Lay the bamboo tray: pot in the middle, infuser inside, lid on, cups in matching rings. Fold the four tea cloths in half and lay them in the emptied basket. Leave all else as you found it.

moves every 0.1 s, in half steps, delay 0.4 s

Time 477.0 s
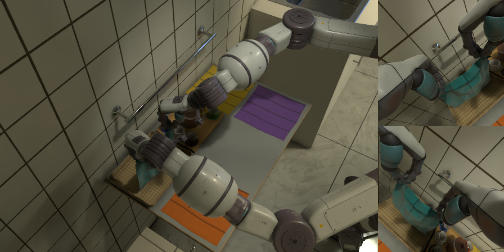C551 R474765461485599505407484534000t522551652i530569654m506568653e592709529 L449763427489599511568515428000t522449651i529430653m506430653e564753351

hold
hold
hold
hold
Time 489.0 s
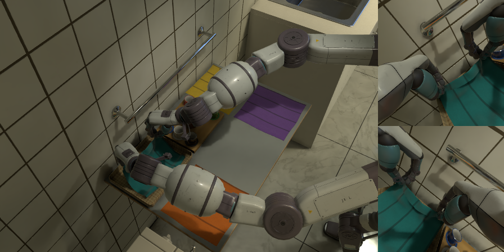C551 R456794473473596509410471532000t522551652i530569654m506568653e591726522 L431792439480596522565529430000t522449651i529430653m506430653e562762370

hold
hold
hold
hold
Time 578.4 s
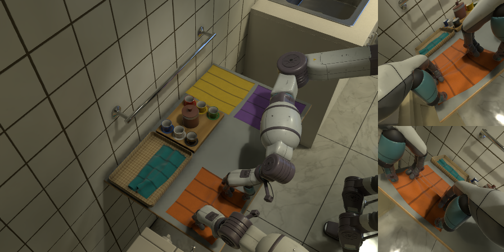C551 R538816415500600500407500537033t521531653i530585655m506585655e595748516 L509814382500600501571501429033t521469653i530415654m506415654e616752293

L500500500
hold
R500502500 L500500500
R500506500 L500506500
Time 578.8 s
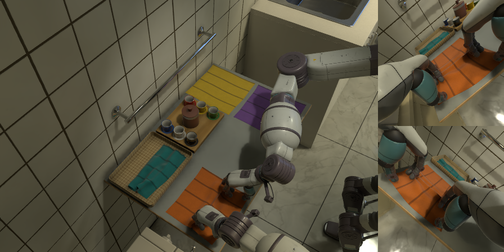C551 R538816415500600500407500537033t521531653i530585655m506585655e595749516 L509815382500600500571501430033t521469653i530415654m506415654e616753293

R500510500 L500510500
R500512500 L500512500
R502512500 L500510500
R500510500t501499500
hold
R500508500 Li500499500
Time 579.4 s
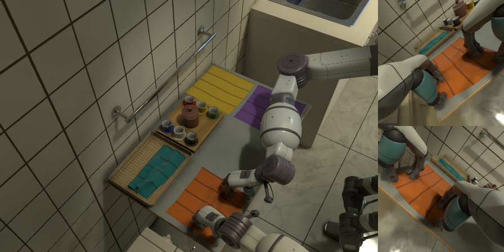C551 R537817415500600500407500538033t521531653i530585654m506585655e595749516 L509816382500600500571501430033t521469653i530415654m506415654e616753293

Rt501499501
R500506500 L500508500t501500501
Li500499501
hold
Rt501498501 L500508500
Lt501501500
Rt501497500
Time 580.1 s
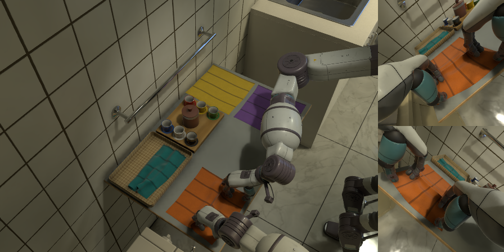C551 R538817415500600500407500537033t521532653i530585655m506585655e595749516 L509816382500600500571500430034t521469653i530415654m506415654e616753293

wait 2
Li500499500
hold
Rt501499500i500499500m500498500 Lt501499500i500501500m500501500
Rt501501500m500499500 L500506500t501498500i500502500m501500500
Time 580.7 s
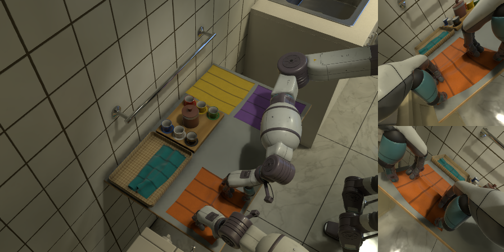C551 R538817415500600500407500537033t521531653i530585655m506585655e595749516 L509815382499600500571501430033t521469653i530415655m506415654e616753293

R498508500t501505499i500496499m500498499 L498506500t501493499i500505499m500501500
Rt501510499i500494499m500497499 L498508500t501489498i500507498m500502499
R498506500t501511498i500494499 Lt501490498i500507498m500503499
Ri500494499 Lt501490498i500505499
Rt500505499i500494499m500497500 L498506502t500495499i500501500
R500506500i500494499 L496506503t500495499i500502500m500502500
R500506500t500502500 L496506503t500494499
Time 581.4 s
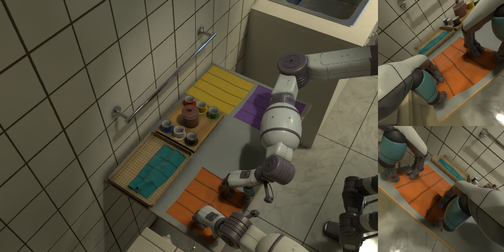C551 R537817415500600500407500537029t521534653i530584654m506583654e595749516 L509816382500600500571501430028t521466653i530419654m506416654e616754293

R500506500t500503500i500494499m500498500 Li500502500m500502500
R500508500m500498500 L498506502t500494499i500502500m500502500
R500508500t500503500i500494499 L498508502i500502500m500502500
R500506500t500503499i500494499m500498499 L498508502t501495499i500502500m500502500
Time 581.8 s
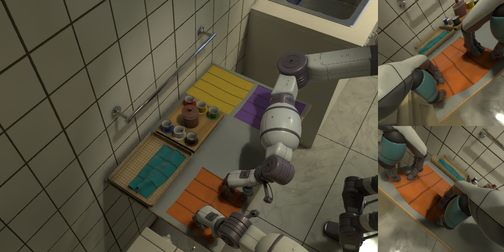C551 R537817416499600500407499538017t522542651i530580654m506579654e595749516 L509816382500600500571500430020t522461652i530424653m506419653e616754294

Rm500498499 Li500502500m500502500
Ri499494499m500497500 Lt501494499i500502500m500502500
R500508498m500498500 L498508502
R500508500t500501500 L496508503t501493499i500502500m500502500
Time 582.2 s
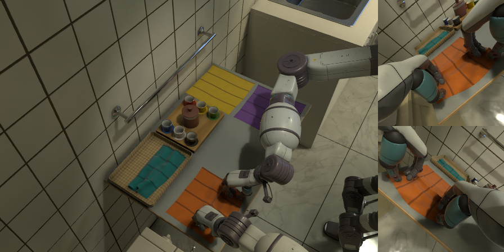C551 R536817416499600500407499538013t522545651i530578654m506577654e595749516 L509816383500600500571500430014t522458652i530426653m506421653e615754294

R500508500t500502500i500496499m500499500
L496508503t501493498i500502499m500502500
R498506500t500503500i500496499m500499500 Li500503499m500502500
Rm500498500 L496508503t501493498
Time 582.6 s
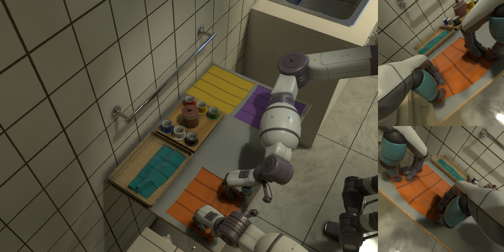C551 R536817416499600500407499538008t522546651i530575654m506575653e595749516 L508816383500600500571500430011t522457652i530428653m506423653e615755294

Ri500496499
R502508500t500502499i500496499m500498500 Lt500496499
hold
Rt500502500 Lt500496499
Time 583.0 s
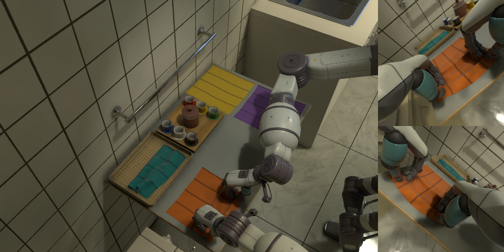C551 R536817416499600500407499538005t522548651i530573653m506574653e595749516 L508816383500600500571500430005t522454651i530431652m506426653e615755294

Lm500501500
Rt500501500m500499500 Li500501500
Rt500502500i500495500
R502506500t500504499i500494499m500498500 Lt501494499i500502500
Ri500493499 Li500502500m500502500
Rt500505499i500493498m500497500 Lt501493498i500503499
R502506498m500497499 L498506500m500502500
Ri500493498m500497499 Lt500494498i500503499
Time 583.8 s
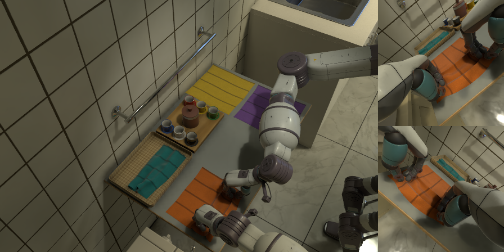C551 R536817416499600500407499538001t523550651i530572653m506572653e595749516 L508816383499600500571501430003t522453651i530432652m506427653e615755295

Rt500505498i500492498m500497499 L500504498m500502500
Rt500506498 L500504498t500496499
Rm500497499 L500504498500500500500
hold
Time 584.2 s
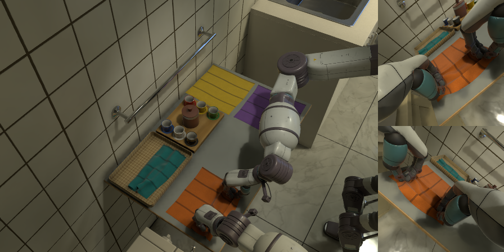C551 R535817416499600500407499538000t523552651i530571654m506570654e595749516 L508816383499600500571501430000t523449651i530434652m506428653e615756295

Lt501496499
R502506498i499492497 Lm500501500
R502500500 L500498500
R502490500500498498500 L500488500i499503500
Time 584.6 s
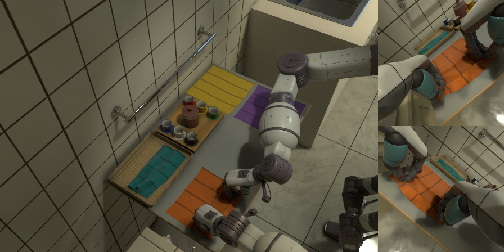C551 R535817416499600500407499538000t523551651i530570654m506569654e595749516 L508816384499600501571501430000t522448650i530434652m506429653e615755295

R501478504 L500476500t501496499i499504499m500501500
R501468506500498500500 L500466502
R499462508 L499460506500498502500t501495499m500501500
R495464509m500499500 L497462507t500506502i501497501m500499501
R497478505500500500500 L498478502502500500500t500503502i501500501m500502501
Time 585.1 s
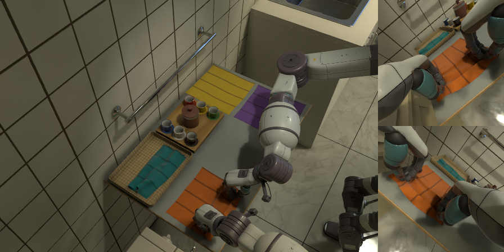C551 R536816416500600500407500537000t522551651i529569654m506568653e594748516 L508815383499600501571501430000t522447650i530433653m506430653e615755294

R500494500 Lt500501502i500501501m500503501
Rt501507498 L500502500i500503501m500504501
Lt500501500i500501500m499500500
L500500500t501495498i500504499m500502499
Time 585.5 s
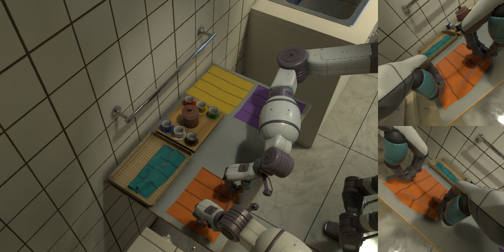C551 R535809418500600500407500536000t522551651i529569654m506567653e594744519 L508807384498600501572502430000t521448651i529433653m506431653e614752293

Rm500499500 Lt501489496i500507497m500504498
Lt502486496i499508497m500505498
Li499508497
Rt501507498i500492498
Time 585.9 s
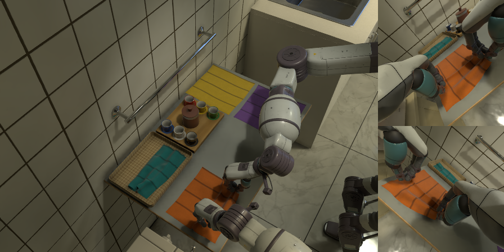C551 R535808418500600500407500536000t522551652i529569654m506566653e594743519 L508806384499600502571502430000t521450653i530433655m506434655e614752293

Lt502490496i500507497
Rt501508497m500499499 Lt502491496
Ri500492497m500498499 L502504500t501497498i500503499m500499500
L502506500t500504500i500498500m500497501
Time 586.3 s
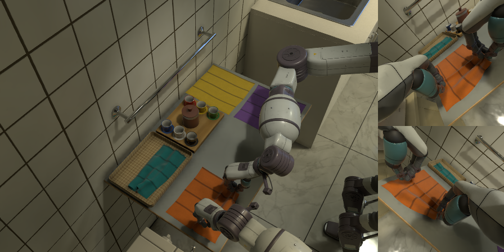C551 R535808418500600500407500536000t522551652i529569654m506566653e594743519 L508806384499600502571502430000t521447652i530434654m506436653e614751293

Rt501506498m500499500 L502506500t500511501i501492501m500491501
L502506500t500508501i501495501m500495501
Rt500494502i500500501m500502502 L502506500t500508501i500494501m500494501
Rt500498503i500497501m500500502 Lt500507500i500494500m500494500
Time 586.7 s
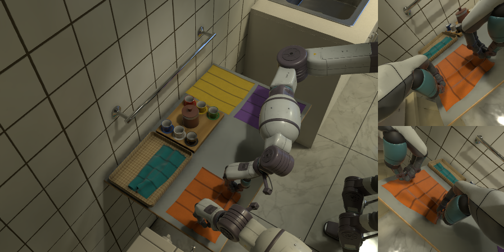C551 R535808418500600500407500536000t522554651i530566654m506565652e594743519 L508807384499600502571502430000t521448652i530434654m505436653e614752293

Rt500498502
Rt501499500i500498499m500500501 L500500500t501500500i500499500m500499500
Rt501505498i500495498m500498499 L500504500t501501501i499499500m500498501
L500508500t501504500i499496499m500495500
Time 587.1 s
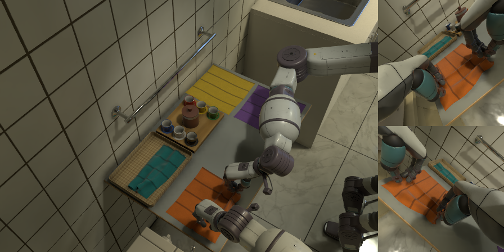C551 R535808418500600500407500536000t521551652i530567655m506566654e594743519 L508808384499600502571502430009t520457653i531427655m505429655e615752293

Rt501504499i500497499 L500512500t500508501i499492500m500491500
Rm500499500 L500512500t500510500i500490500m500489500
L500512500t500510500i500490500m500490500
L500510500
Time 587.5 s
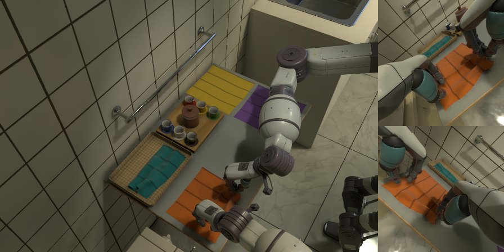C551 R535808418500600500407500536000t521550653i530565655m506565654e594743519 L508808384499600502571502430016t521461653i530424655m505424655e615752293

L500508500i500497500
L500506500
L500506500
L500508500
